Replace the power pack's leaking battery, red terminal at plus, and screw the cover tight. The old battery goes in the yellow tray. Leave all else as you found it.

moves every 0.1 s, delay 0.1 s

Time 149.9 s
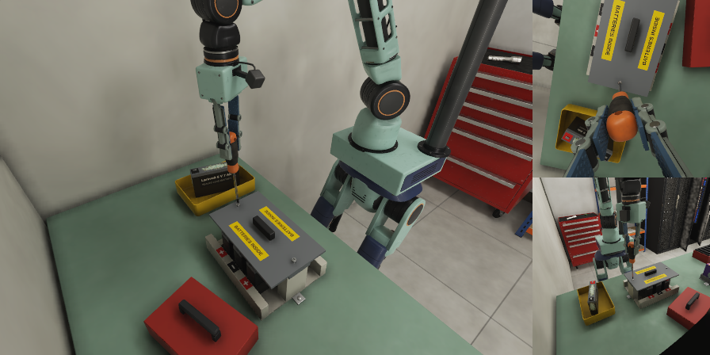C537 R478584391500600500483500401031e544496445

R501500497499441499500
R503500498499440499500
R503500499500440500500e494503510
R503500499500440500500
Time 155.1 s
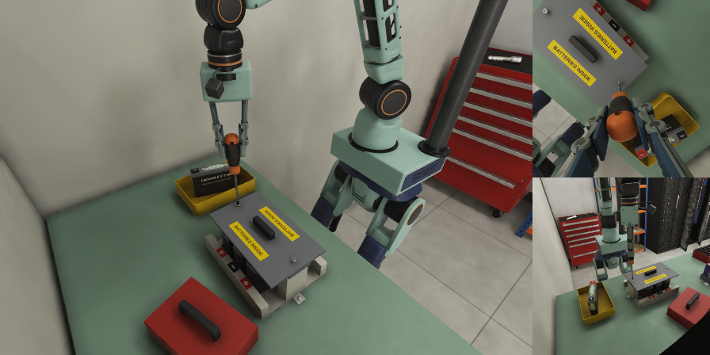C537 R479586392500600499400500508031e549495441

R503502500501552500500e503500498
R502502500501535500500
hold
hold
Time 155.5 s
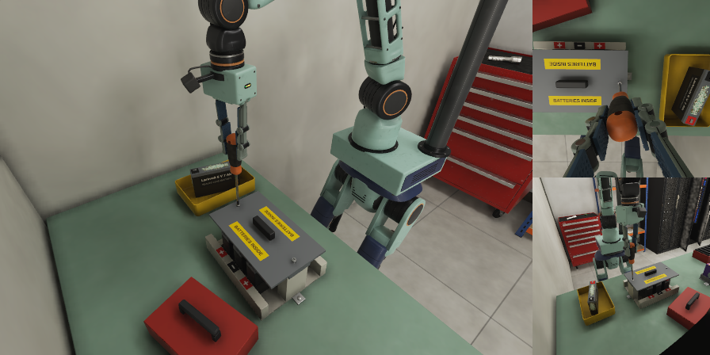C537 R480586392500600500423500563031e550495440

hold
R500498501500497500500
R500494501500491500500
R499494501500471500500
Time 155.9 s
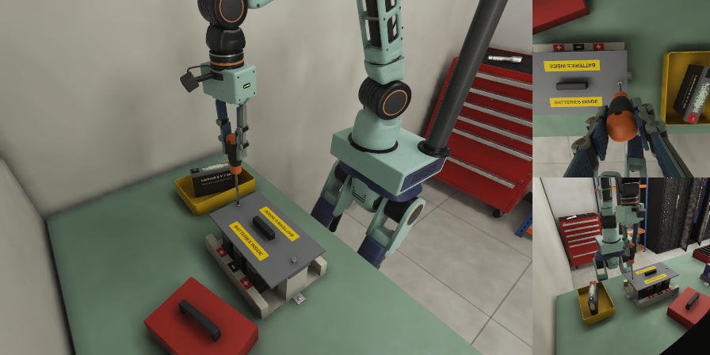C537 R479585393500600500419500559031e550495440

R497497499500451500500
R496499499500442499500
R497500499500441499500
R498500499499439500500
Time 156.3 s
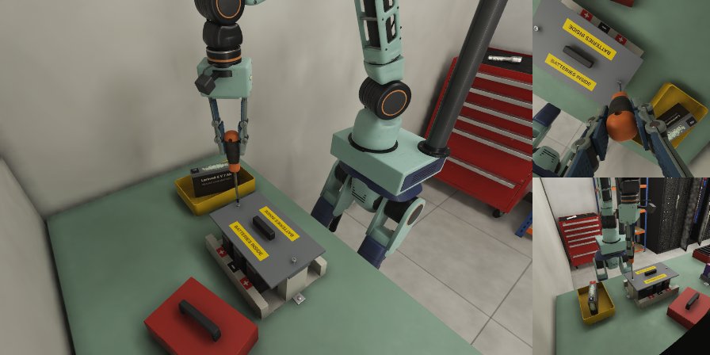C537 R478585392500600500401500484031e548495441

R498500498499440500500e493501507
R498500497500440500500
R498500497500440500500
R500500497499439499500
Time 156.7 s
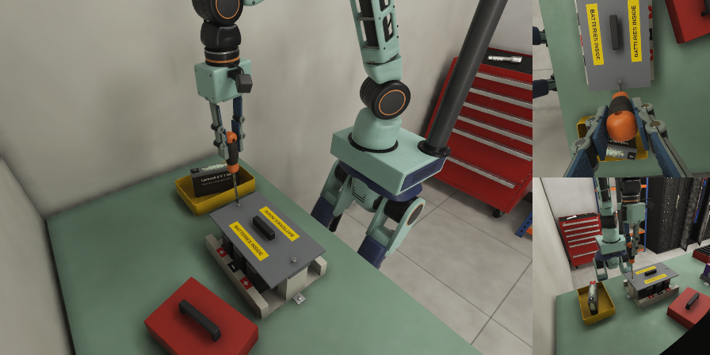C537 R477585391500600500451500413031e545496444

R501499497499440499500
R501500497500440500500e493503508
R502500497500440500500
R502500498500439499500
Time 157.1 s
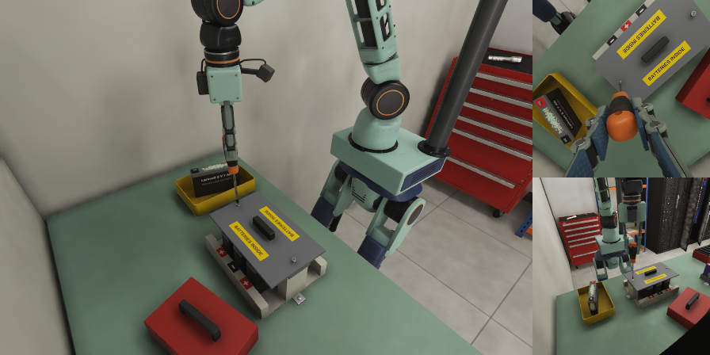C537 R478585390500600500539500408031e543497447

R502499498499441499500
R503500499499440499500
R504500501500440500500
R503500501500440500500e494503512
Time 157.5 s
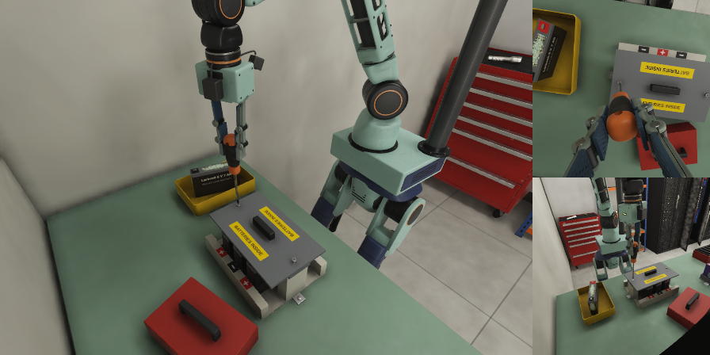C537 R479584390500600500596500471031e541498450

R503500501499439500500
R502500502499440499500
R502500502500440499500
R502500502500439500500e488507515
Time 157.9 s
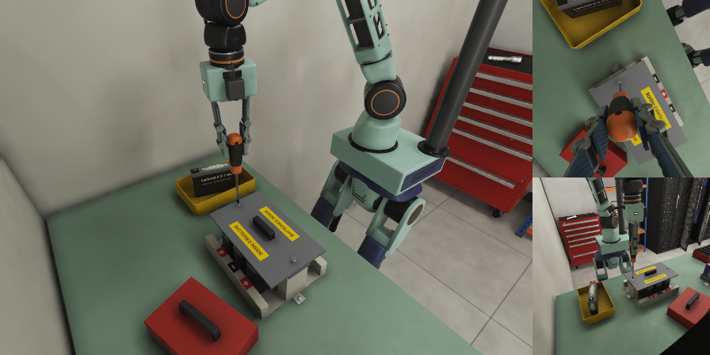C537 R480584390500600500582500558031e537499455

R501500503499440500500
R500500504499441499500
R500500503500440499500
R499500502500440500500e482515518
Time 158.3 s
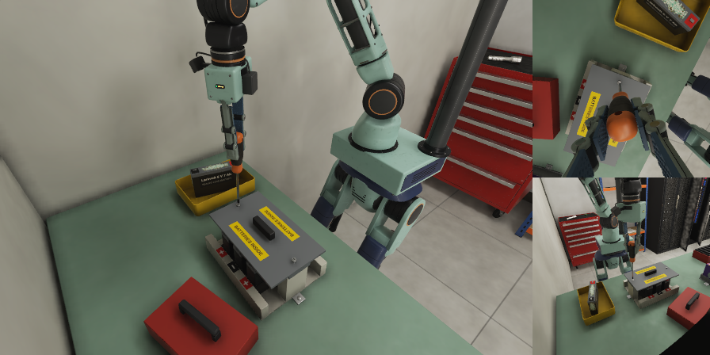C537 R481585392500600500506500600031e531504462

R498500502499440500500
R497500503499440499500
R497500502500444499500
R499503500500465500500e484515510
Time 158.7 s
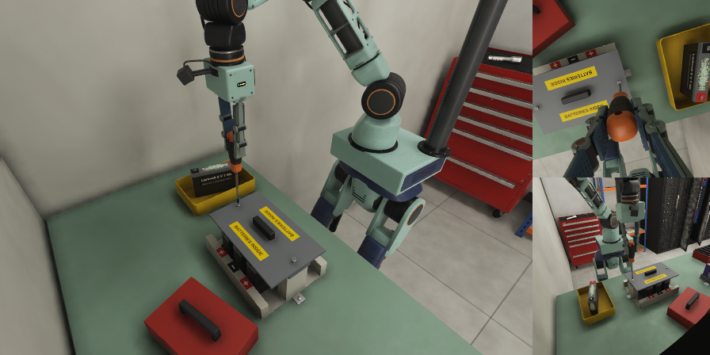C537 R479584393500600500427500568031e523511469

R500505499
R500506500500498500500e492509505
R501504500e492510505
hold
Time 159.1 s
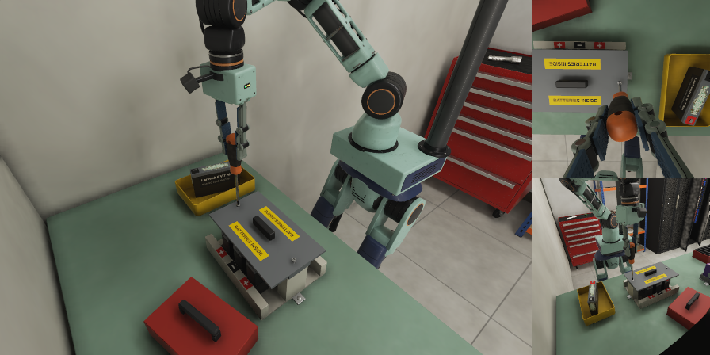C537 R480586392500600500420500559031e519516471

R500502500
hold
hold
R501502500500524500500
R502502499500547500500
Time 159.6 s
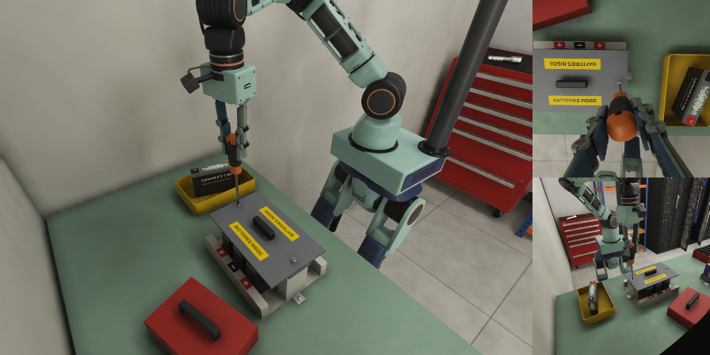C537 R479586392500600500422500562031e520515471

R503502498501557500500
R503502497501557500500
R502502497501558500500
R501502497501558500500
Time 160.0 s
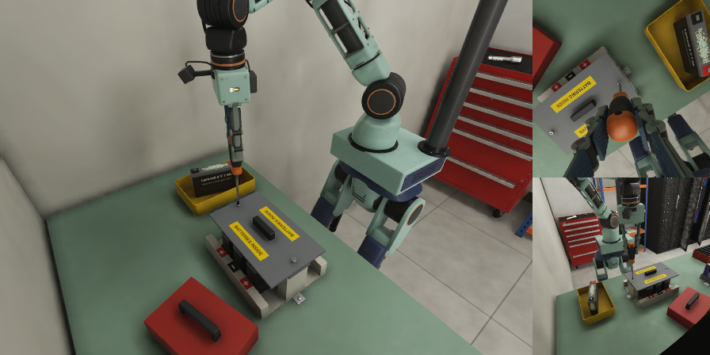C537 R480586392500600500492500600031e528506465

R500502497501558500500e514488484
R500502497501556500500
R499502497500557500500
R499502497500557500500
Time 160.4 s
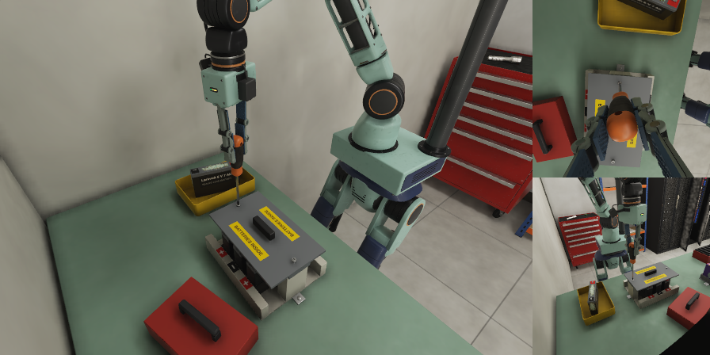C537 R480586390500600500569500572031e534501458

R498502497501558500500
R498502498501558500500e508496487
R498502499500557500500
R497502500500556500500
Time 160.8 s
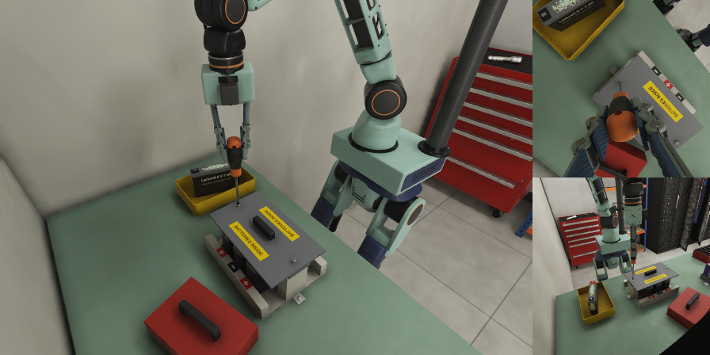C537 R480586390500600500600500495031e539499452

R497502500500557500500
R497502500501558500500
R498502501501557500500e504498493
R498502502501557500500
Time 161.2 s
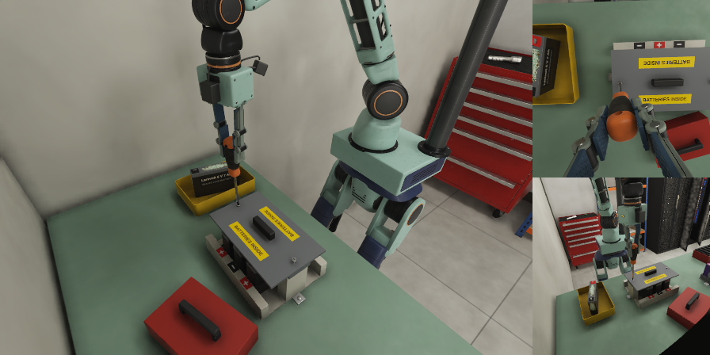C537 R478586390500600500563500422031e541498448

R498502502500557500500
R499502503500558500500
R499502502501558500500
R500502502501557500500
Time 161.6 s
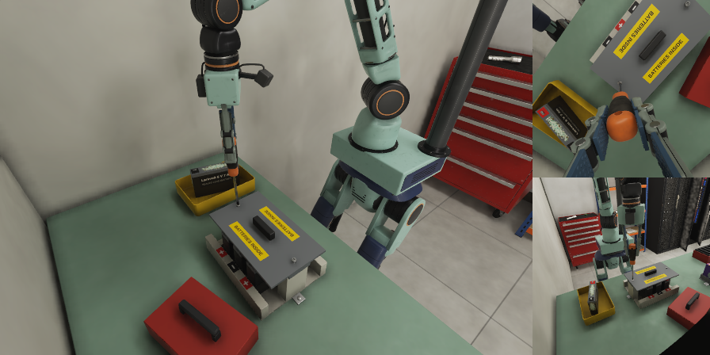C537 R478586391500600499484499401031e544497445

R501502503501557500500e505498496
R502502503501558501500
R502502503501558500500
R502502502501556500500
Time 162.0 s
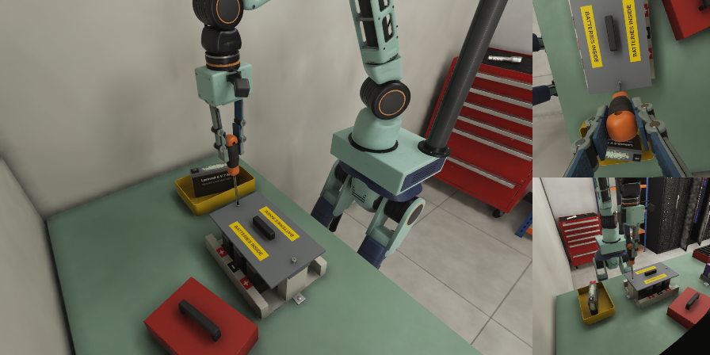C537 R478586392500600500415500447031e546496443

R502502502501557500500
R503502501501558500500
R503502501501556500500
R503502500501553500500e503499499
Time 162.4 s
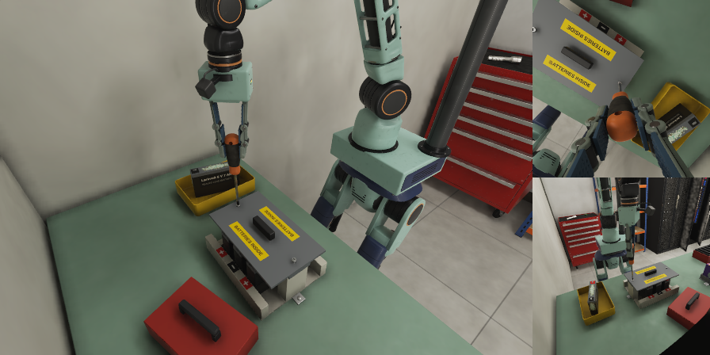C537 R479586392500600500404500528031e549495440

R502502500501534500500
hold
hold
hold
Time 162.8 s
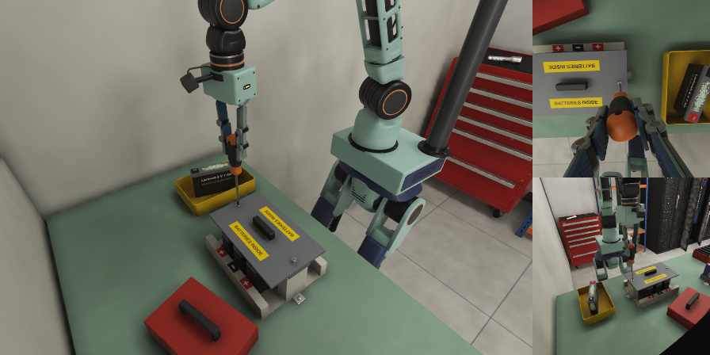C537 R480586392500600500423500564031e549495440

R500498501500497500500
R500494501500491500500
R499494500500471500500
R497497500500451500500
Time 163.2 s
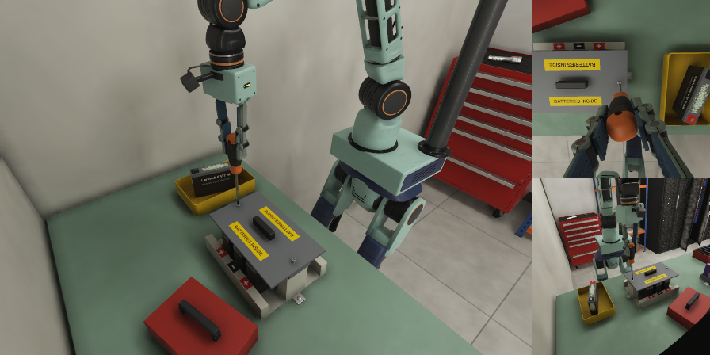C537 R480585393500600500416500555031e550495441

R496499499500441499500
R496499499500440499500
R497500498499440500500
R498500498499440500500
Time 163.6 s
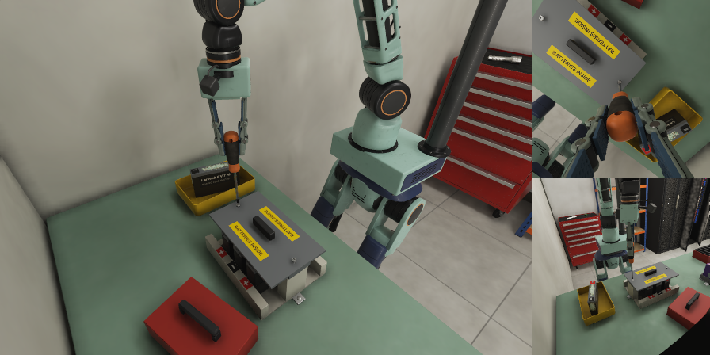C537 R478585392500600500404500473031e547495442

R499500498499439500500e493502507
R499500497500440499500
R500500497500440499500
R500500496499440500500
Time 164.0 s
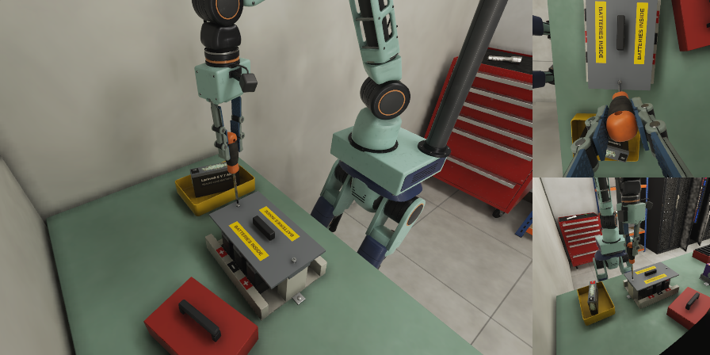C537 R478585391500600500462500408031e544496444

R501500497499440500500
R502500498500441500500e493503509
R502500498500440499500
R502499498500439499500
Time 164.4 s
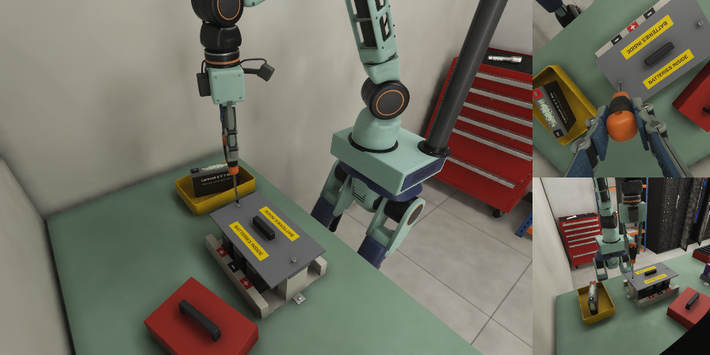C537 R478585390500600500548500412031e541497448

R503499499499440499500
R504500500499439500500
R504500501499439500500e494503512
R503500501500440500500e491504513
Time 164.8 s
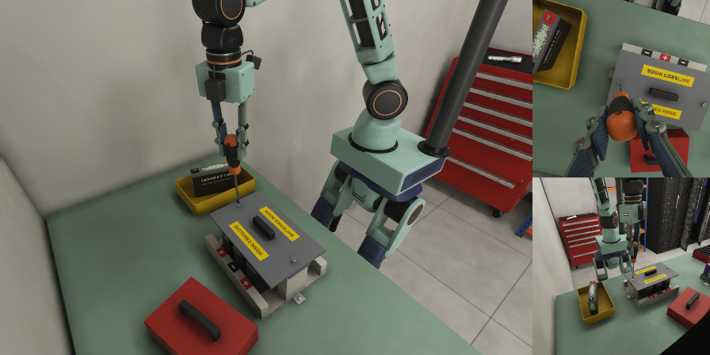C537 R479585390500600500599500483031e539498452

R502500502500440499500
R502500502500440499500
R502500503499439500500
R502500503499439500500e487509518
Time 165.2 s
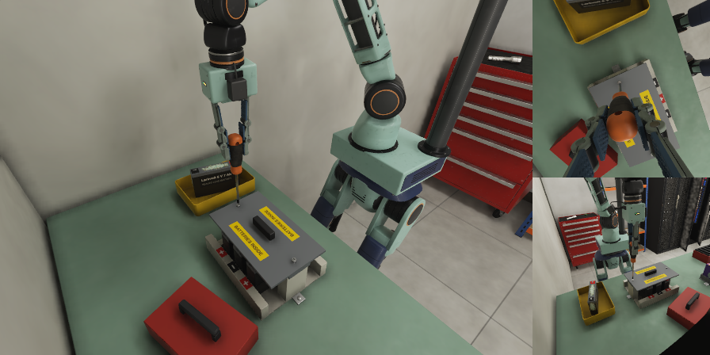C537 R480585390500600500574500567031e535501458

R500500503500441500500
R499500503500441499500
R499500503500439499500
R498500502499439499500
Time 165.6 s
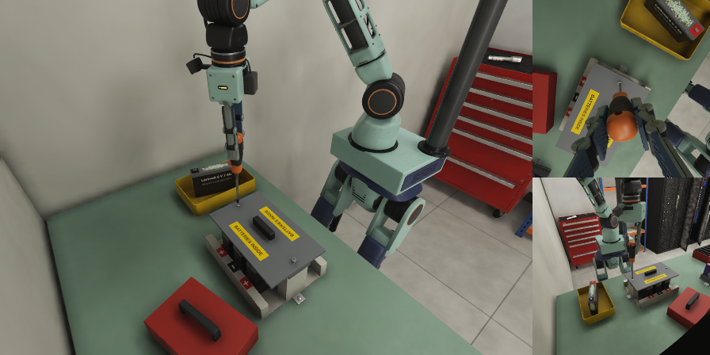C537 R481585392500600501495499600031e528506465

R498500502499440499500e478521517
R497501502499445500500
R498503501500465500500
R500505500500488500500
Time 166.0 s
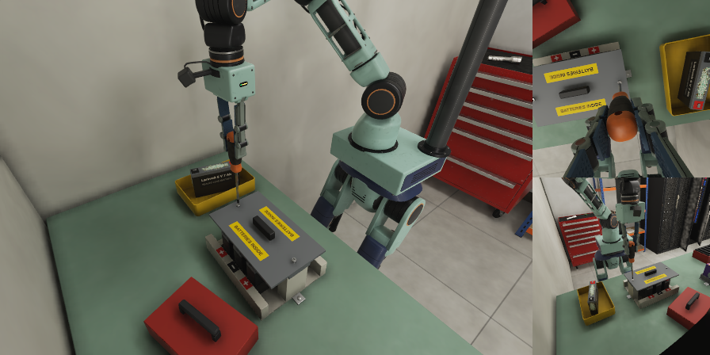C537 R479585393500600500423500563031e520514471

R501505499500498500500
R501504500
hold
hold
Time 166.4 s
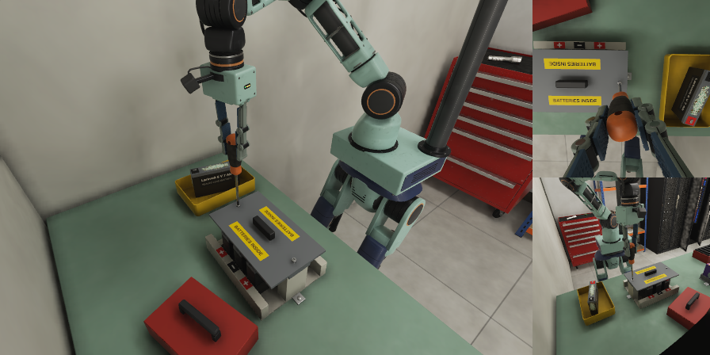C537 R480586393500600500420500559031e520514471

R501502499500520500500
R502503499500540500500
R502503498501547500500
R502503498501548500500
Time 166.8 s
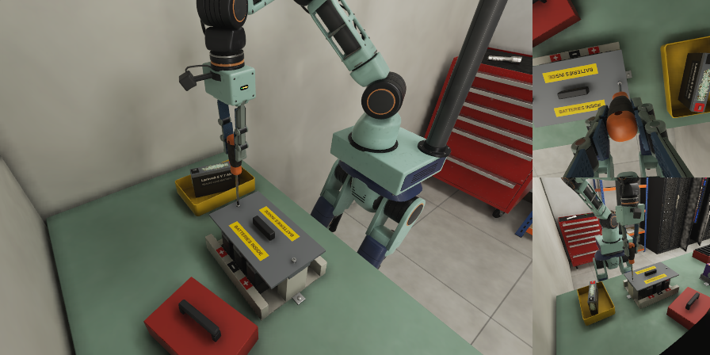C537 R480586392500600500447500585031e525509468

R502503498500548500500e514488488
R502503498500545500500
R501503498500529500500
hold
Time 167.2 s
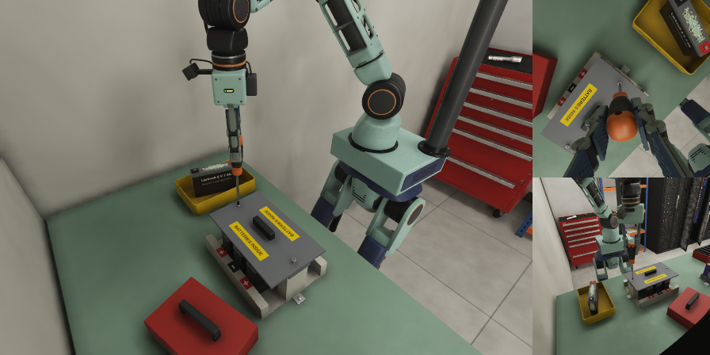C537 R481586392500600500508500600031e530505463

hold
R500503500500501499500
R500503500
hold
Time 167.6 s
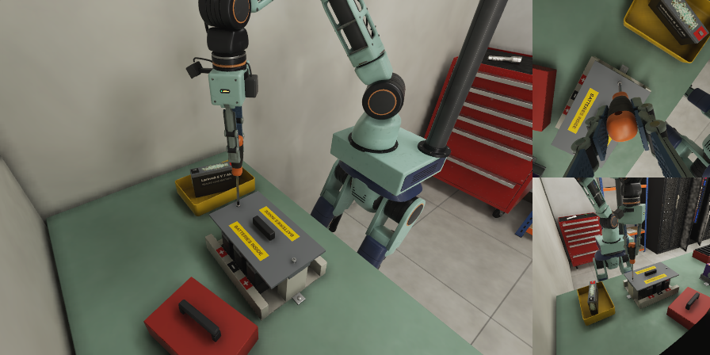C537 R481586391500600500513500599031e530505463

R500503500500504500500
R500503499500522500500
R500503498500542500500
R500503497500551500500
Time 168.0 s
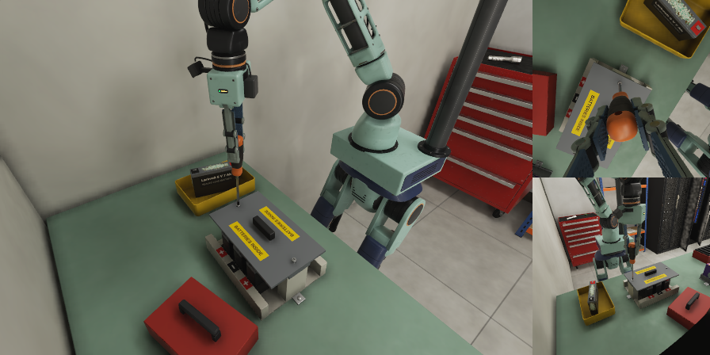C537 R481586391500600500533500594031e533503460

R500503497500551500500
R499503498500533500500
R500503499500514499500
hold
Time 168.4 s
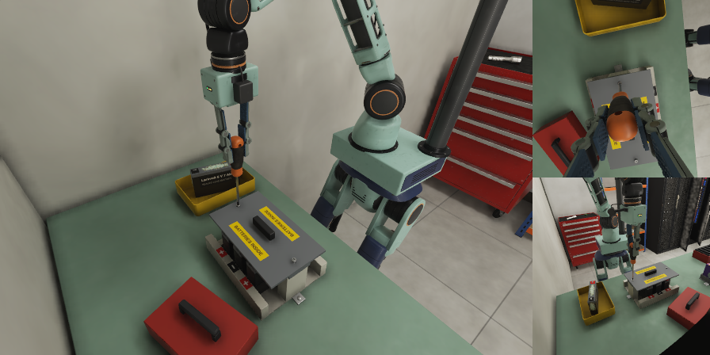C537 R481586390500600500577500563031e536500456

R500503500
hold
R500498500499500499500
R500493500499497499500
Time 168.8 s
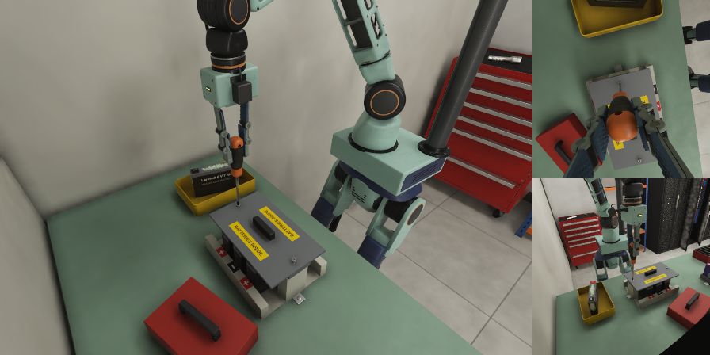C537 R480586390500600500578500563031e536500456

R501489499500495500500
R503489497500492500500e499500502
R507489491500483500500e497501502
R511487485500473500500e496502500
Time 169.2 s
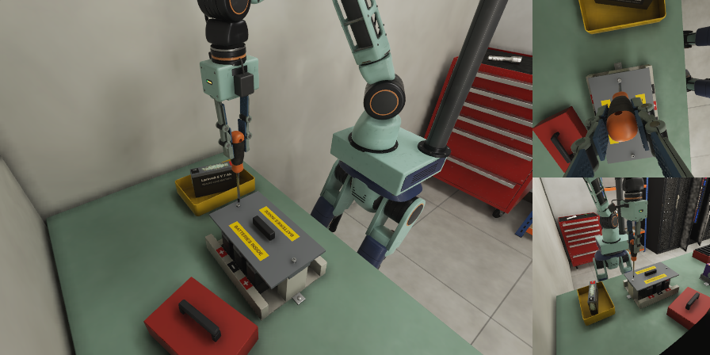C537 R482582388500600500567500574031e536500457

R518488477500462500500e493504497
R523492471500454500500e489506496
R526497467500450500500e484509494
R527499466500449499500
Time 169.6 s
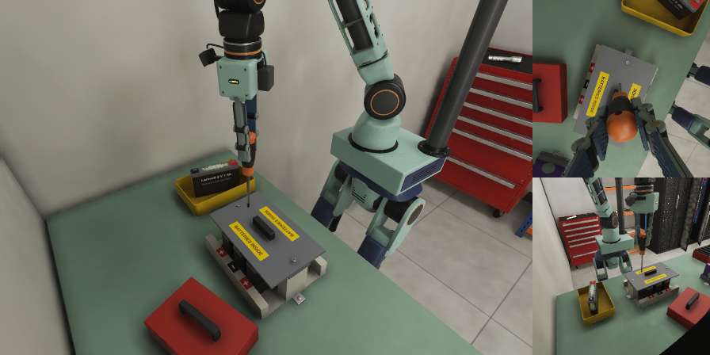C537 R491578377499600501510499600031e531503455

R527500465499449499500
R527500466499449499500
R527500466499449499500
R527500466499450500500
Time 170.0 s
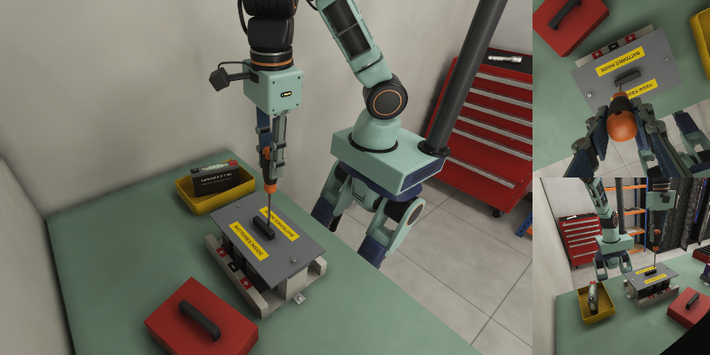C537 R503578362500600500438500578031e523509448

R525501469499454500500
R520502475500461500500
R514502482500471499500
R509501489499483499500
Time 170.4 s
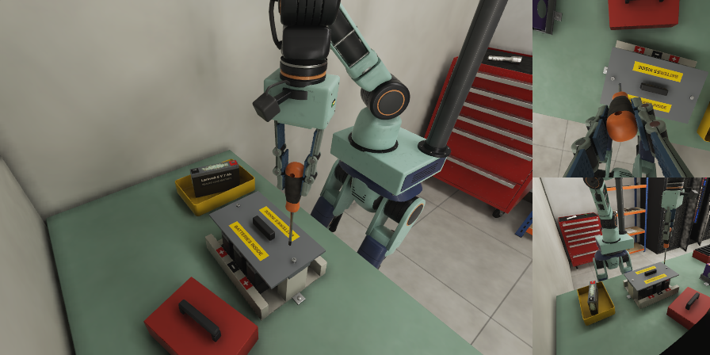C537 R512579351500600501405500530031e518514439

R504500495499493500500
R501500499
R500500500500500500500
hold
R500500500
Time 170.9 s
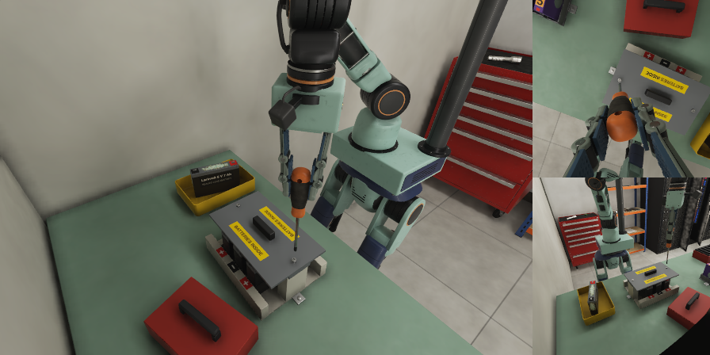C537 R513579350500600500403500524031e517515438

R499502498
R499505497
R499508498
R500509500e495505499
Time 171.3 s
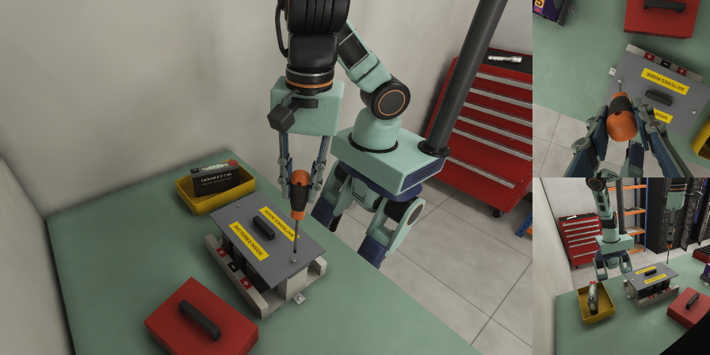C537 R513581349500600500403500524031e517516437

R500509500
R500510500
R500509500
R501507500500504500500
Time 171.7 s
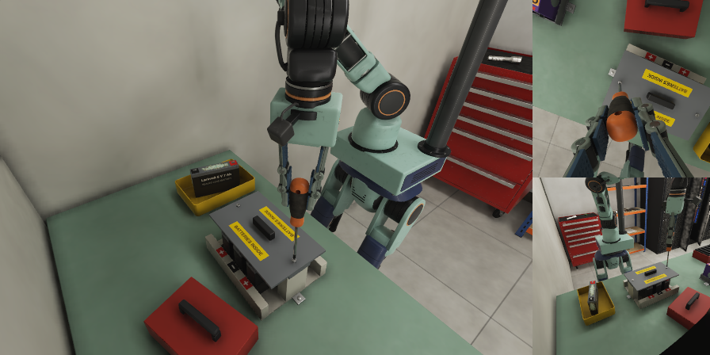C537 R513585349500600500403500524031e515517437

R502504500500525500500
R503503500500547500500
R503503499501557500500
R503503498501560500500
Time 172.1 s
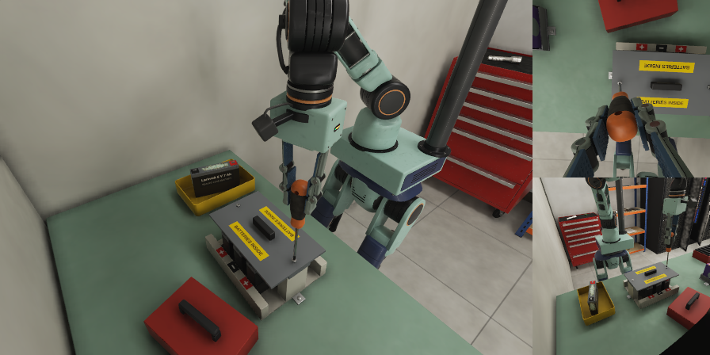C537 R514585349500600500431500573031e521512437

R503503498501561500500e520486494
R502503497500562500500
R501502497500561500500
R501502497501560500500
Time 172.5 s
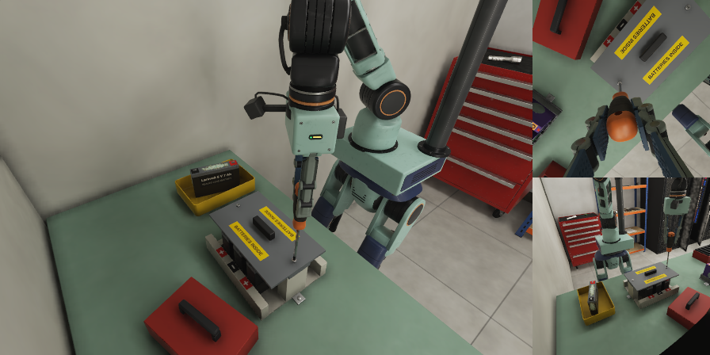C537 R514585348500600500515500599031e530506434

R501502497501560501500
R500502497500561501500e515493492
R499502497500561500500
R497502498500561500500
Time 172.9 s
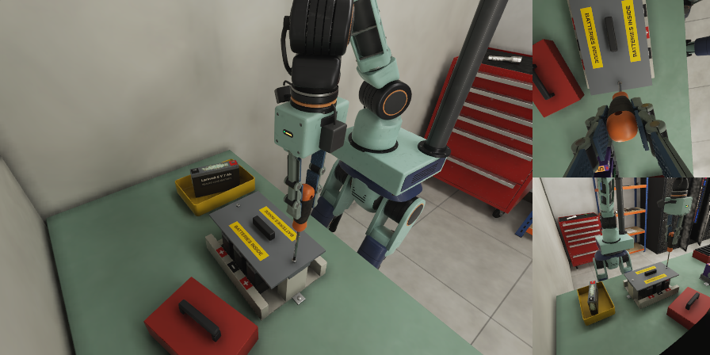C537 R514585347500600500586500550031e537502431

R497502498500561500500
R498502499501561501500
R498502499501560501500
R497502500500561501500
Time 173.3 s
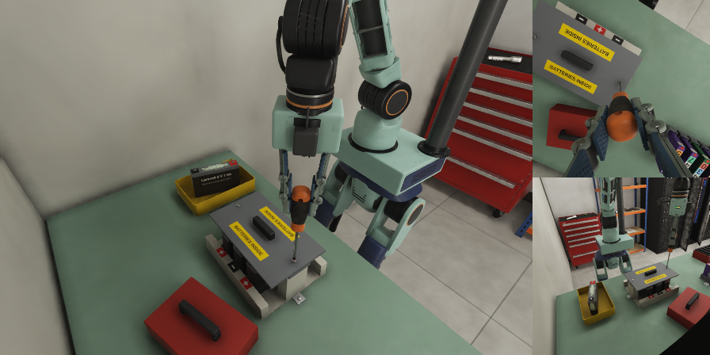C537 R513585346500600500593500464031e543500427

R497502501500561500500e507497496
R497502502500560500500
R498502502501560500500
R499502502501561501500
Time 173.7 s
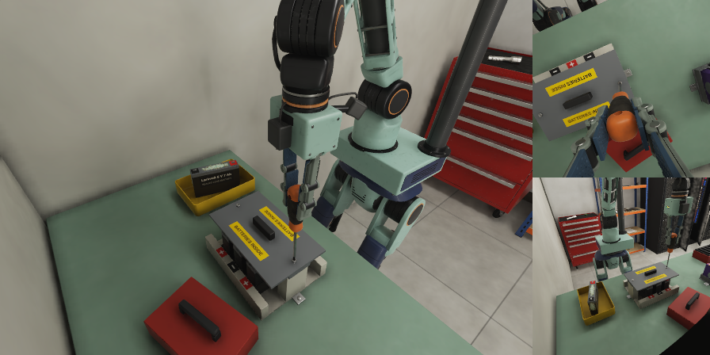C537 R512586347501600499530499405031e546499426

R499502503501561501500
R500502504500562501500
R500502504500561501500
R501502503501560501500
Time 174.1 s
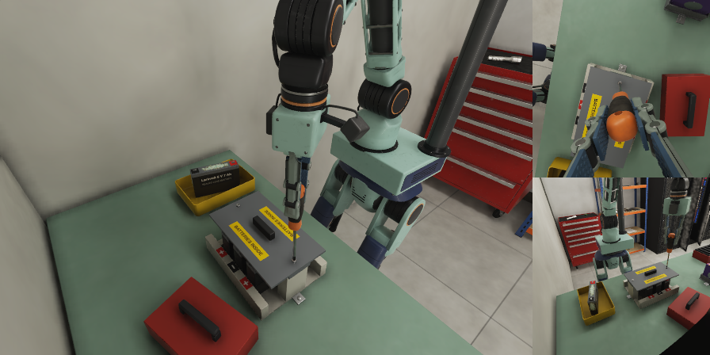C537 R512586348500600499444499417031e551498425

R501502502501561500500e505499497
R502502502501561500500
R503502502501561501500
R503502501501557501500
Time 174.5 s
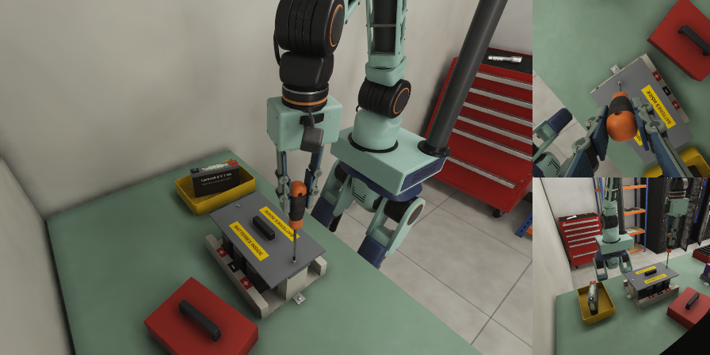C537 R513586349500600499400500492031e554497424

R502502501501536500500
hold
hold
hold
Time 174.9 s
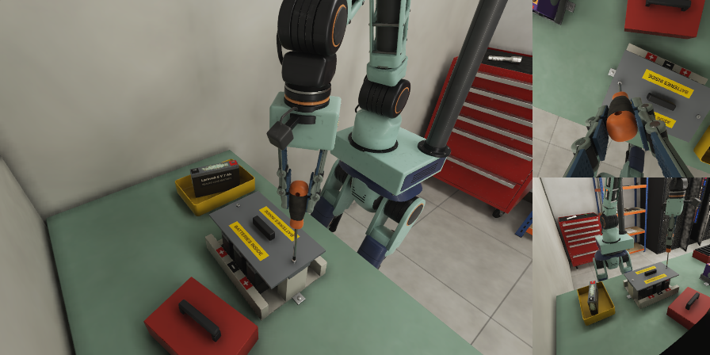C537 R513586349500600499403500524031e555497423

R500497500501498500500
R500494500501491500500
R499494500500471500500
R498497499500451500500
R497499498500442499500
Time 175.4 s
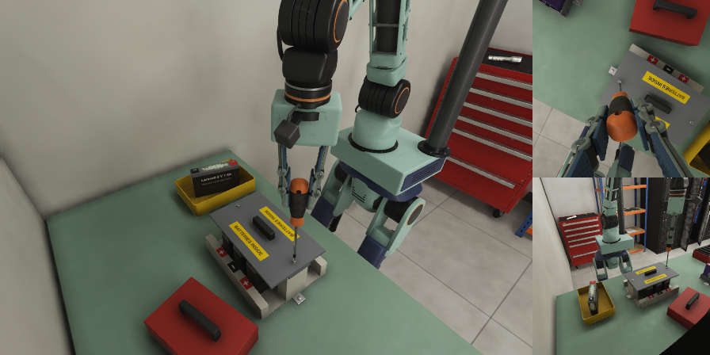C537 R513584349500600500400500494031e554497424

R498500497500440499500e489503503
R498500498499440499500
R499499498499440499500
R500500497500440499500
